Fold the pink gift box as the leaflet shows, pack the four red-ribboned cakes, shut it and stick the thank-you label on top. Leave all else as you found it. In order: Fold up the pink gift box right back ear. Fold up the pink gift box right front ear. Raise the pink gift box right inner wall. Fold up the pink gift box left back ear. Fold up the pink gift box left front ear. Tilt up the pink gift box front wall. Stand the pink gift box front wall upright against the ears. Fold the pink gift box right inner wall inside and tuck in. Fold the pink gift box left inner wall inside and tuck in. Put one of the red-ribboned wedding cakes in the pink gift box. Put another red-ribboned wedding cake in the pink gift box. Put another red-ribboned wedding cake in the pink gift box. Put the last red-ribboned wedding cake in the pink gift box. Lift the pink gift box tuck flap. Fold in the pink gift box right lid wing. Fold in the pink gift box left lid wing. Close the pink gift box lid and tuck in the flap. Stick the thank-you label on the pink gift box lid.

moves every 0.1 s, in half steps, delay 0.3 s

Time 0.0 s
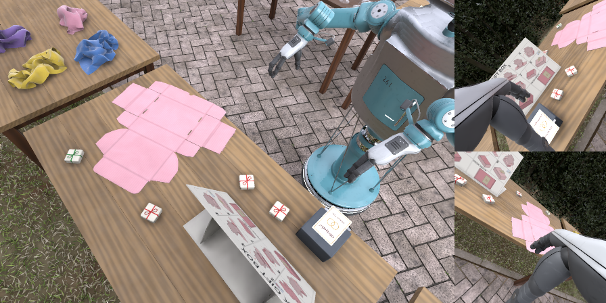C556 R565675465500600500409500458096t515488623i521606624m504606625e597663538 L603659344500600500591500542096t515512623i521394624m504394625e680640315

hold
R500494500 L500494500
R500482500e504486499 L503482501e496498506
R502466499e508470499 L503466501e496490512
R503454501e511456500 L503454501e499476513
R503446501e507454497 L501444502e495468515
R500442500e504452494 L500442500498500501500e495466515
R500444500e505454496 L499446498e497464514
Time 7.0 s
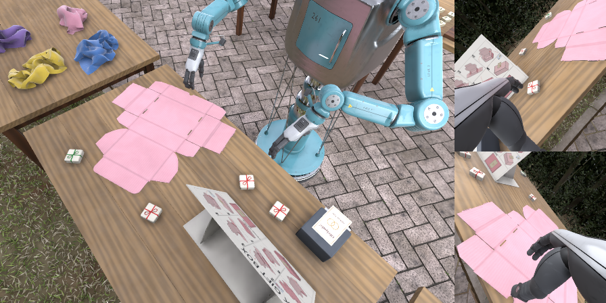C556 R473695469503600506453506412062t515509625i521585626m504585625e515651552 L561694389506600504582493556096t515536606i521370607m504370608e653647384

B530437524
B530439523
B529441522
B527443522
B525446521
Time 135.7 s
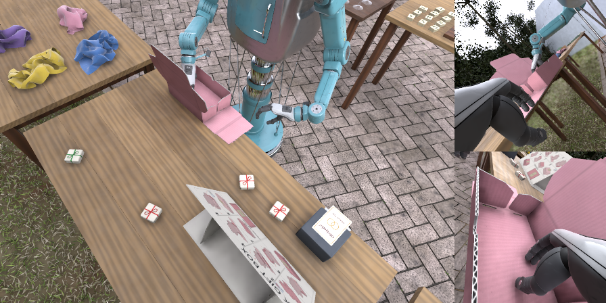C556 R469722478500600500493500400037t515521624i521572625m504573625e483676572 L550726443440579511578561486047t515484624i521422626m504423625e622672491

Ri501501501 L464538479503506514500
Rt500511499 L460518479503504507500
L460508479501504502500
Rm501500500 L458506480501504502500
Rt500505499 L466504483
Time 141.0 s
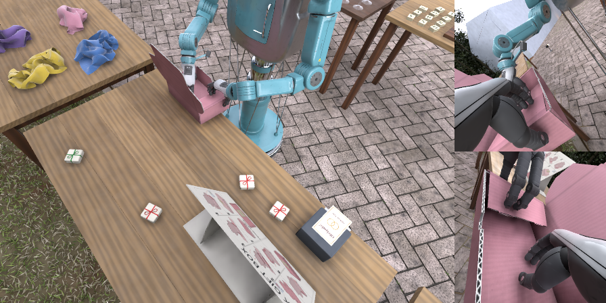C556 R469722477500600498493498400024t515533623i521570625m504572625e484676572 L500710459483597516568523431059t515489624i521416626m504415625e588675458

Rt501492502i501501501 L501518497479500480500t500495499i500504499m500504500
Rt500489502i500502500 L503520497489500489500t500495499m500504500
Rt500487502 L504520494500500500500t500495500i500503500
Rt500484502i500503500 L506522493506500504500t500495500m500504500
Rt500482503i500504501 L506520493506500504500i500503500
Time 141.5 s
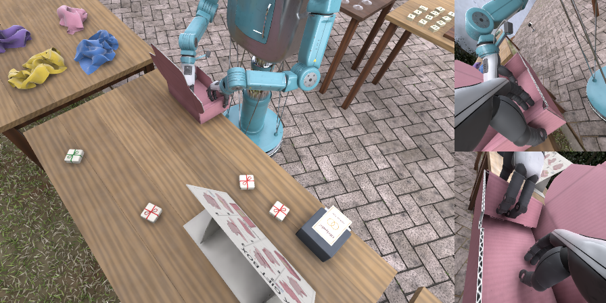C556 R468722477500600497493497400022t516534622i522569625m504572625e484676572 L501715458503600496570495429048t515483624i521421625m504419625e583674456

Rt500481503 L504514494502500499500t500496500i500504500m500504500
Rt500480503i499505501m500501501 L502508495496500495500t500496500
Rt500480503i499505501 L502504495493500494500i500503500m500503500
Rt501480502 L501502497493500494500t500497499i500503499m500503500
Rt501481502 L503502497493500494500t500497499i500504499m500504500
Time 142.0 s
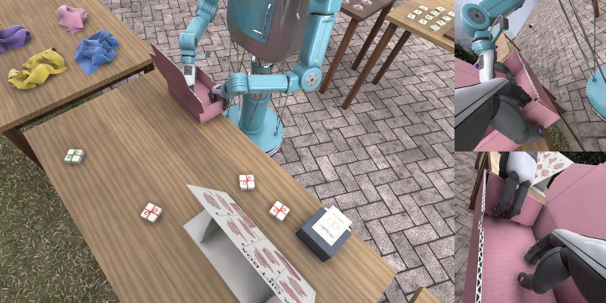C556 R468722477500600498493498400028t515529623i522570625m504572625e484676572 L502719457501600498570498429038t515478624i521425625m504424625e584674456

Rt501482502 L501502497495500493500i500503500
L502502495495500491500
L500500496493500494500t500498500i500502500
Rt502489501i500499500 Li500503500m500503500
Rt502492501i500498500
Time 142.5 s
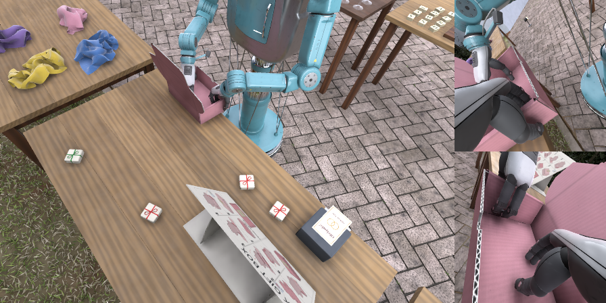C556 R468722477500600499493499400041t515518624i521574626m504573626e483676571 L503719456507600493570490429032t516474623i521428625m504426625e583674455

Rt502495501 L499502498t500499500m500504499
Rt501498500i501497500 Lt500498500i500504499
Rt501501500
Rt501503499
Rt501505499i500497499
R499500498t500507499 L499500498t500497500i500504500m501504500
R499500498t500509500i500496499m500499500 Lt500496499i500505499m501505499
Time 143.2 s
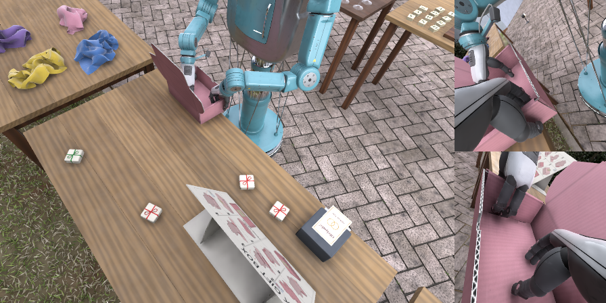C556 R468722477500600500493500400048t516511625i521574626m504573626e483676571 L503719456509599490570487430028t516471623i521429625m504427625e582674455

Rt500507500 Lt500495499i500506499
Rt499504500i500501501 Lt500492498m500505499
Lt501491498i499506499
R500502500t499502500 Lt501490497m500505499
R501514504 Lt501488497i499507499m500505499
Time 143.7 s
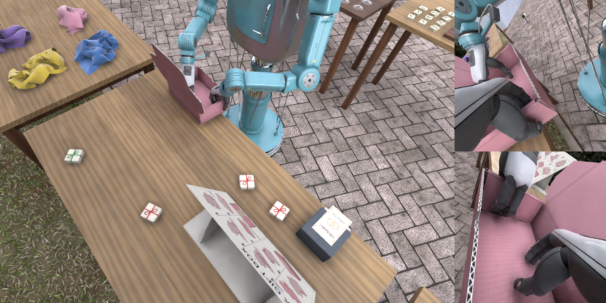C556 R468722477500600500493500400038t516519625i521571625m504573626e483676571 L503719456509599490570487430027t516471624i521431625m504429625e582674455

R504526509 L500500500502500499500t501487497m500505499
R504528511 Lt501486496i500508498m500506498
R504530509t501500500i500500499 Lt502484496i500509498m500507499
Ri500500499 Lt502483495i500510497m500507498
hold
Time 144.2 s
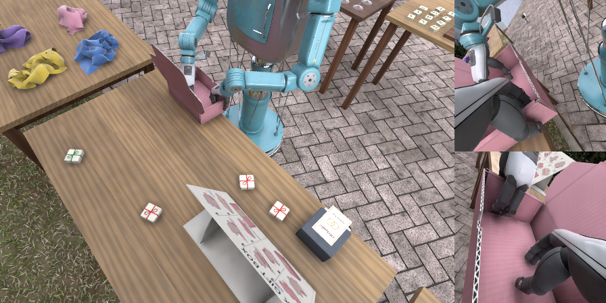C556 R468722477500600499493499400036t514521624i521572626m504572626e483676571 L503719456509599491570487430025t515471624i521432625m504430625e582673455

R503528507 L498502501t502481494i500510497m500508498
L498502501503500501500t503480493i500510497
Rt502499501 L499500498510500509500
Ri500500501 L503498497520500518500t503478492i499511497m500508497
L503498497524500523500
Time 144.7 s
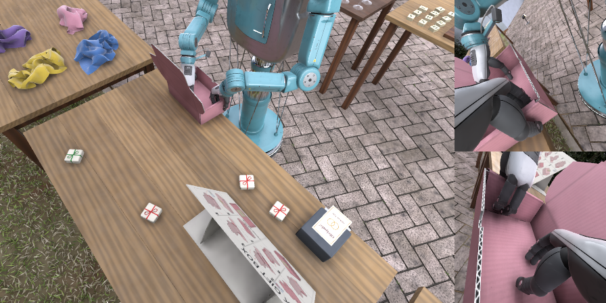C556 R468722477499600499493499400036t514522624i521573625m504572625e483676571 L503719456509599491570488429023t515470624i521434625m504431625e582673455

Rm500501500 L503496497526500524500t503477492i499512497m501508497
L501496497527498526500i500513496
Rt503499501 L500498496527498526500t504476491
L501498497525500527500
L501498497522500524500t504475490i499513495m500507497
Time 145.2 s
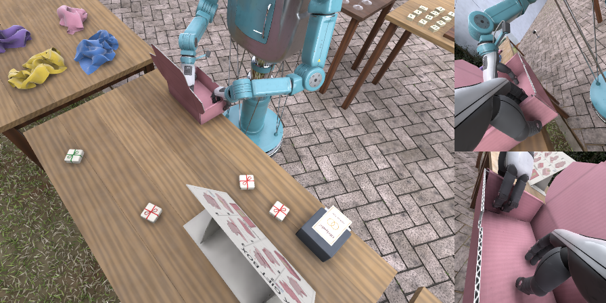C556 R468722477499600499493499400036t514521624i521572625m504572625e483676571 L504718455494600507570509429020t515469623i520435625m504433625e587674455

Rm500499500 L498498501515500516500t504475490i499514495m500508497
Lt505475490
Rt504499501 Lt505475489i500514495m500508497
L493496505503500501500t505474488
Lt505473488i499513495
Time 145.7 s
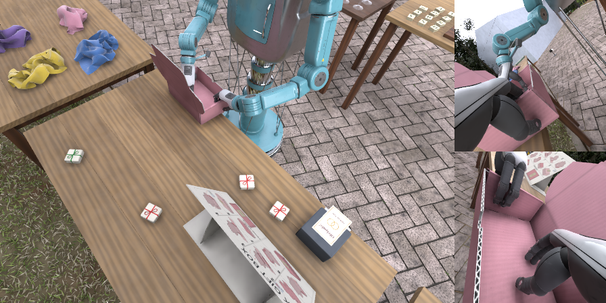C556 R468722477500600499493499400036t514521624i521572626m504573625e483676571 L504718455475594525566535433015t515466622i521437624m504435625e591675457

L491496505499500498500
L490496506490500491500
Ri500502500 L488498509483500483500
Rt505499501 L488500509479498478500
L488502509479500478500m500504498
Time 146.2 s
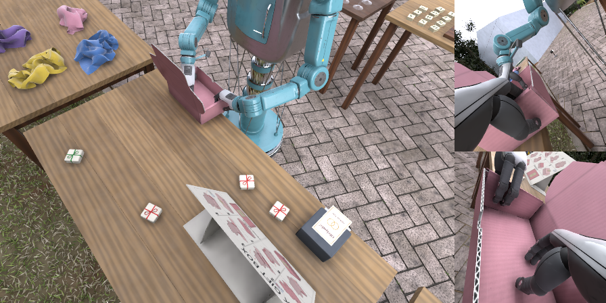C556 R468722477499600500494499400036t514521624i521572626m504572625e483676571 L504718455476594525566535433011t516465622i521440624m504438624e591675457

L488504509479500478500t505473487i500510496
Rt505498501 L488506509479500478500m500503499
L488508509476500477500t504472487i500509497m500502500
L490508506483500483500
L493506503497500497500t504471486i500508497
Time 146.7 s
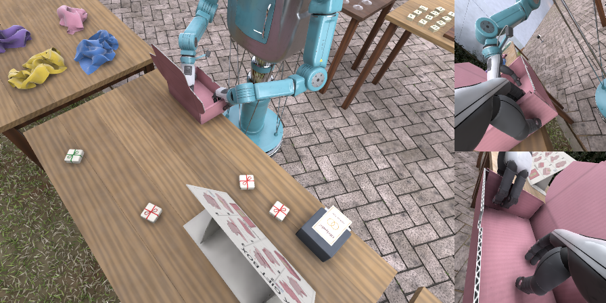C556 R468722477499600500494500400036t514522624i521573625m504572625e483676571 L504718455493600507570510429010t516466623i520441623m504439622e588674455

L496502501511500511500
Rt506497501 L498500501517498517500
L497500499520498518500
L497498499524500523500e517506515
L497496499528500528500
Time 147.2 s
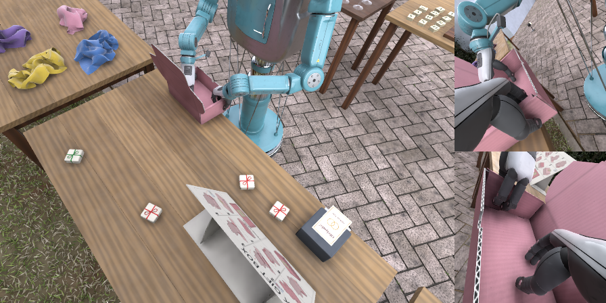C556 R468722477499600500494500400036t514522624i521572625m504572625e483676571 L504719455501600499570499429011t516466623i521442622m504439623e586673454

L498496501530500529500t504473487m500504498
L496494501525500525500
L493492503515500516500t503475488
Lt503474488i499513496m500508498
hold
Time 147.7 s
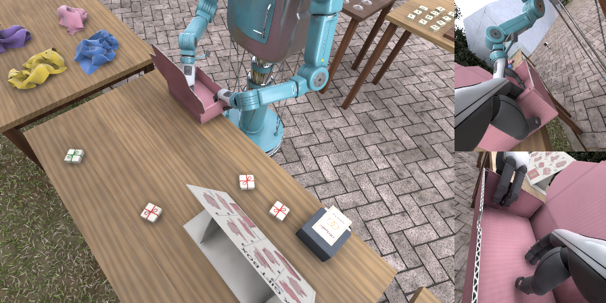C556 R468722477499600500494500400036t515521624i521572625m504572625e483676571 L504719455481596520568528432008t517463622i522441623m504438624e591674456

Rt503502500 Lt503473487m500509497
Lt503475488m500508497
Rt503503500 L493494503489500500500t502481492i499507497m501505498
Rt502504500 L493494505475500497500t501486495i499503499m501503499
L494496507466500496500t500489497i499501500m500502499
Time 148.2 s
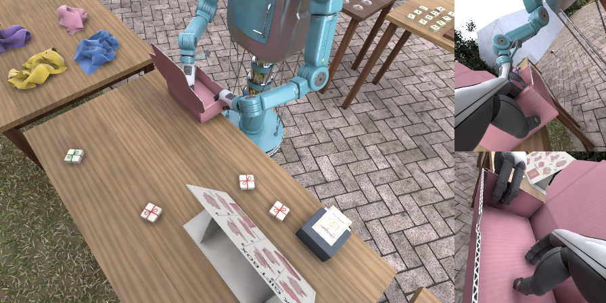C556 R468722477500600500494500400039t517518625i521572625m504572625e483676571 L504718455475593526566536434005t517461622i522443624m504441624e591675457

Rt502505500 L493496509464500497500t500491497i499500500m500501499
L493498509464498497500t499493498i500499500
Rt501506500 L493500509464498495500t499494498
L495500508464500495500t499494498i500499500m500500499
Rt501507500 L494502507466500494500t499495498i500501499m500499500
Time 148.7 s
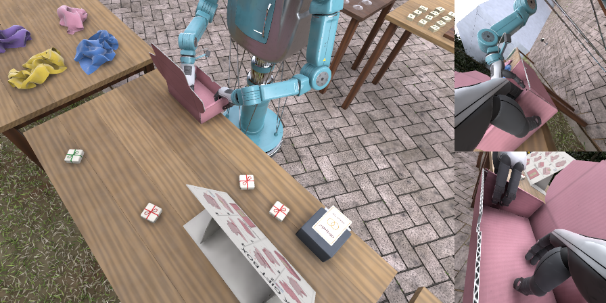C556 R468722477500600500493500400039t517518625i521573625m504572625e483676571 L504718455478597505566519428006t517463623i521442624m504441624e594674458

L493500505475500497500i500501500
Rt500507500i501501501
Rt500507499 Lt499496499
Rt500508499 L496500500m500500501
hold
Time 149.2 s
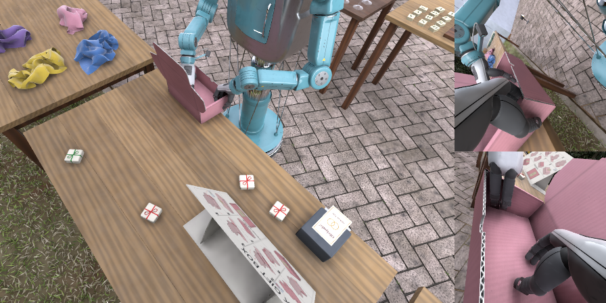C556 R468722477500600500493500400039t516519625i521573625m504572625e483676571 L504718456483596477567494426008t517464623i521441624m504440624e595675460

Lm500501500
Rt499509499 Lt499494499
R504524505502498499500 Lt500491497i500503499m500502499
R506508504504494500500t499510499i501500500 Lt500485495i499507498m500504499
R510484505510488503500t499508499i501494500m500496500
R514450508516480507500t500504500i500493500m500495500 Lt500485495i499506498m500503499
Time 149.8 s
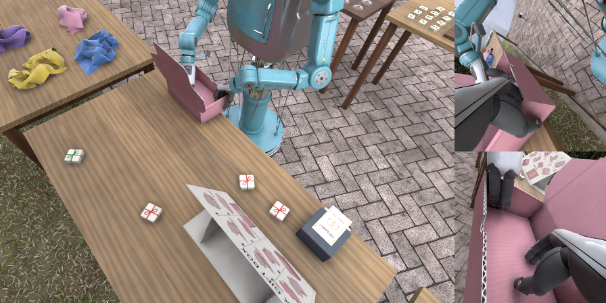C556 R468722478500600500493500400039t516519625i521573626m504572625e483676572 L504718456483595476567493426008t516464624i521442624m504441624e595675460

R515420505518476508500i500493499m500495500 Li500508497m500504498
R522412502521474509500t500499500i500497499m500499500 Li500509497m500505498
R532418488521472509500t500507498i500493498m500498499e454468443
R544432464521472509500t500499500i500501500m499500500e460460419
R551450444522472507500t500505499i499498499m500498499
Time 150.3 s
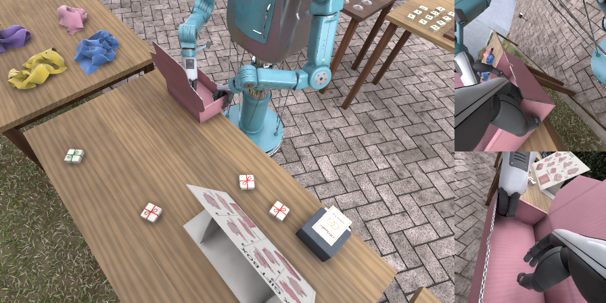C556 R471711479495599510507511401023t516529624i521566625m504567625e479674569 L503718456483596476567493426005t516462623i521442624m504441624e595675460

R554466430522474507500t501510498i499495499m500496499
R553482422522472507500t501515495i499490497m500494498e516448385
R549500415521472509500t499495502i500504502m500501501e510430387
R545512412516476509500t499489503i501506502m500502501e510418393
R546516414508488503500e522420406
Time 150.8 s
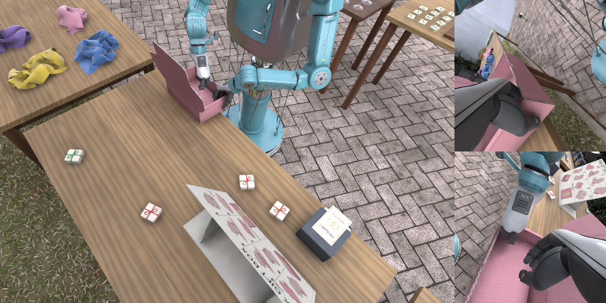C556 R482697468483595526529530409010t516537622i521560624m504564624e473665547 L503718456483595476567493426005t516462623i521443624m504442624e595675460

R545518423m500500501e531432424
R536522443i500501500e533452447
R523522465e526474468
R511514483e514490486
hold
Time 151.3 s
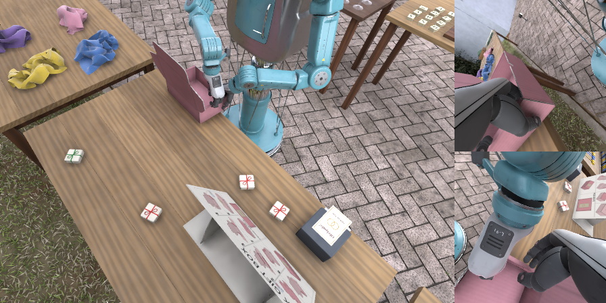C556 R494700447474591533539541418020t515529624i521564625m504565625e478645521 L503718456483595476567493426005t516462623i521443624m504442624e595675460

hold
R501502502500500500500
hold
hold
hold
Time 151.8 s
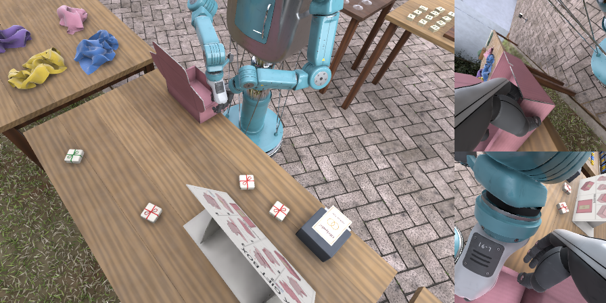C556 R496702444475591533539540417021t515529624i521565625m504565626e482642516 L503718456483596476567493426005t516462623i521443624m504442624e595675460

L500498500
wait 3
R497508499
R496518500
R496522500500502500500e499496498
R497520499e499494496
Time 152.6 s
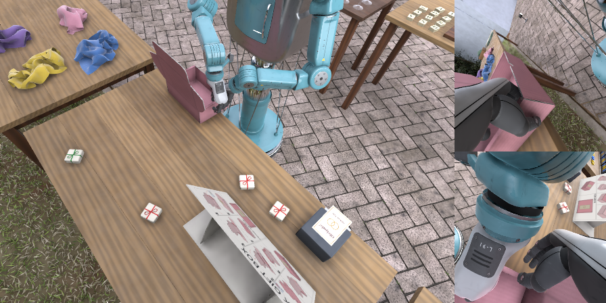C556 R496702444475591533539540417021t515529624i521565625m504565626e482642517 L503718456483596476567493426005t516462623i521443624m504442624e595675460

R497512499
hold
hold
R496510501
R495514504t500502500
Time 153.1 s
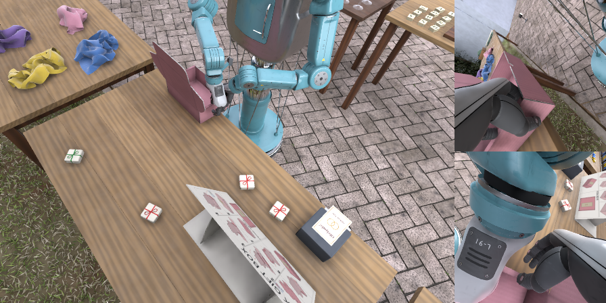C556 R496706444475591533539540417022t515528624i521565625m504564626e483641516 L503718456483596476567493426005t516462623i521442624m504442624e595675460

R494516507e491500504 L500498500
R492520507t499503500e487498505
R490524508t500504500e490502506
R489528511e492506507
R487530511e490508508
R487534511t501505500e491510510
Rt501506500e493512509 Lt501487496i499511496m500507497
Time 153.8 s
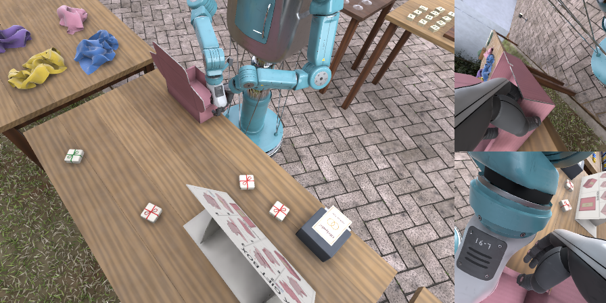C556 R496707444475591533539540417023t515527624i521565625m504564626e482640515 L503718456483595476567493426005t516462623i521442624m504441625e595675460

hold
Rt502508500
hold
Rt503509499
hold
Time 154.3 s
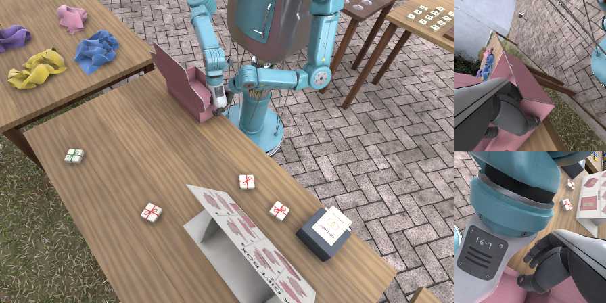C556 R496707444474591533539541417024t514526625i521565625m504564626e481638515 L504718456483595476567493426005t516462624i520442625m504441625e595675460

Rt503509499
Rt503509499 Lt501493498i500505498m500503499
Rt503509499 Lt500499500i500499500m500499500
Rt503510499 Lt500501500
Lt500501500i500498500m500498500
hold
Rt504510499
Rt504511499 Li500501500m500501500
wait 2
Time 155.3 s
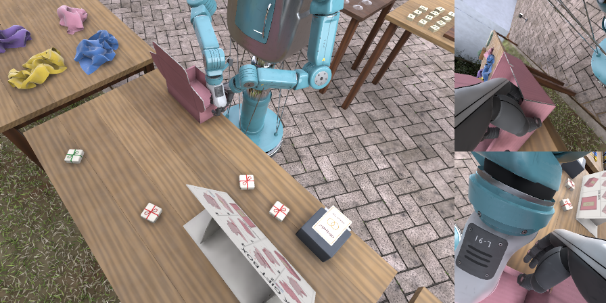C556 R495707444474591533539541417022t515528625i521565625m504564626e481638515 L504718456483595476567493426009t515464624i520440625m504440625e595675460

Rt504511499
hold
Rt504512499 Lt500500499
hold
Rt504512498
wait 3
L497502497
hold
L497502497
Rt504512497
Lt500500501
hold
Li501501500m501503500
R494526507 Lt500496500i501503500m501505500
R495516504
R496508501t504511499 L499502496t500501500m500499500
R498502501 Lt501488496i499506498m500504498
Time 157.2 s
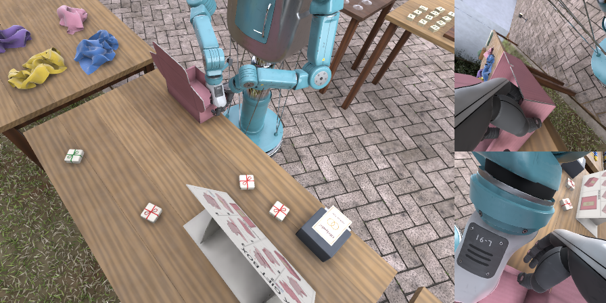C556 R495707444474591533538541417021t515529624i521565625m504564626e481638515 L503718456483595476567493426009t515465624i521441625m504441625e595675460

R499492498t502508499 Lt502475489i499513494m500508496
R500484500e484488502 Lt504466483i499519491m500512494
R493474509t501503499e465482509 Lt504468484
R480466525t498495501e448484522 Li496519491
R460470547t497491501e428494542 Li492517492
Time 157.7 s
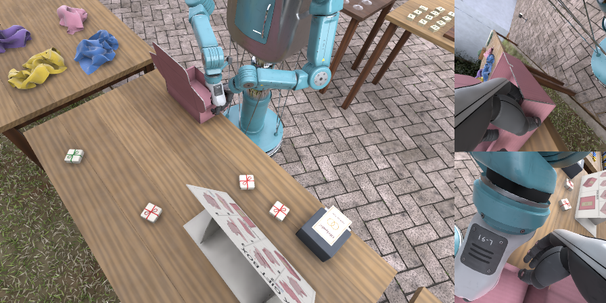C556 R495705444475591533539541417013t518537624i521565625m504564626e480638515 L503718456483595476567493426004t516462624i522443625m504443625e595675460

R445478564499502498500t497491501i500501500m500501500 L498502501t502467483
R437486571492510497500t499488501i500506501m500507500 L492502495
R439486569484518491500t499486500i500512500m500512499 L484500487
R442488567479524489500t500483500i500516500m500516500 L475500480
R444490566479524489500t500482500i500517500m500517500 L468500474500498500500i504520491
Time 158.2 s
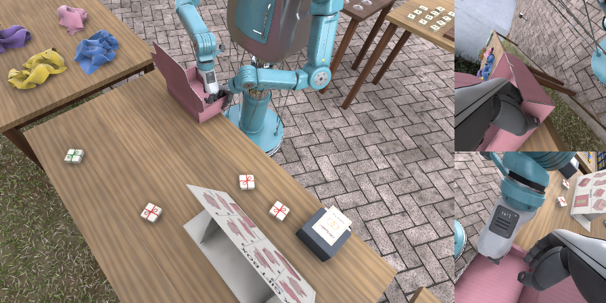C556 R486698455476592532538539416021t515530624i521565625m504565626e465636523 L503718456483596476567493426003t513462624i517444624m503443625e595675460

R444490566479524491500t500485500i500514500m500514500 L463500469
R444492566481524490500m500509500 L462502468e459496492
R446492566481524490500 L462500468
R446494566479524489500 L462500468
R447494568479524489500e484494613 L462500468500498500500
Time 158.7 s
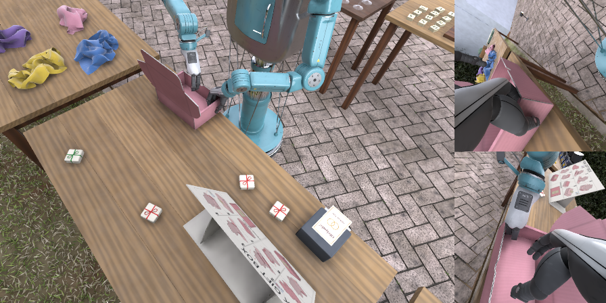C556 R471695471489598517521519404068t515506625i521588626m504588625e447640551 L495718449483596476568493427003t513462624i516443624m503444625e588674456

R451496562479522491500 L465500471t504476489i504517493m501508496
R470496539487514494500 L479500480498498501500t501491497i502505498m501503499
R489500515 Lt500501500i498500500m500499500
L500502500t499501500i496499500m500499500
Lt500501500i498498500m499498500
